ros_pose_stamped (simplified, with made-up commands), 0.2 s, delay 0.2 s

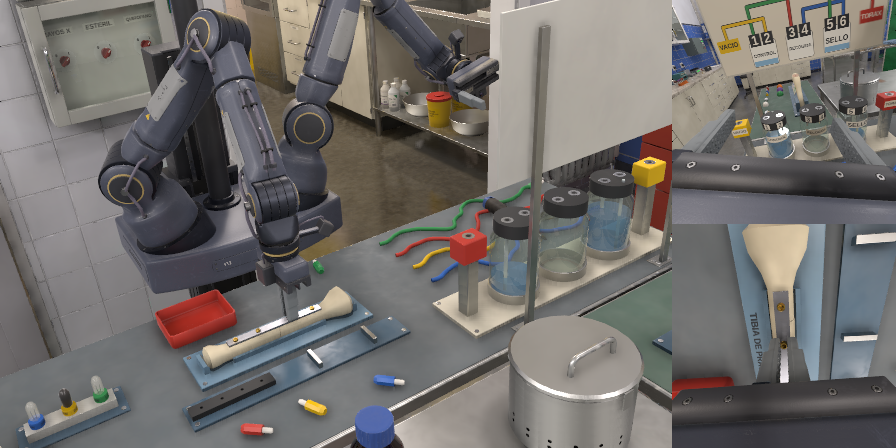R 421 -54 52, 0 0 -100, 100 2 0, 8. L 318 544 299, 100 -4 -8, -6 -96 -27, 110. Base. Camera 1340 -429 741, -78 41 -47, 51 86 -9
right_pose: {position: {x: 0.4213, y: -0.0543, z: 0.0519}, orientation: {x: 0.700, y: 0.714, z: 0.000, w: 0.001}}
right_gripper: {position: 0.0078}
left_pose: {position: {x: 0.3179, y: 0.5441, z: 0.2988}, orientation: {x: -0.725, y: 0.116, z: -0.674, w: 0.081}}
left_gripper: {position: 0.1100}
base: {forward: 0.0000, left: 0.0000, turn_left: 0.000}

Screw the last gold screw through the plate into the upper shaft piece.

right_pose: {position: {x: 0.4212, y: -0.0545, z: 0.0513}, orientation: {x: 0.941, y: 0.338, z: -0.001, w: 0.001}}
right_gripper: {position: 0.0000}
left_pose: {position: {x: 0.3181, y: 0.5443, z: 0.2987}, orientation: {x: -0.725, y: 0.117, z: -0.674, w: 0.082}}
base: {forward: -0.0001, left: 0.0000, turn_left: 0.000}
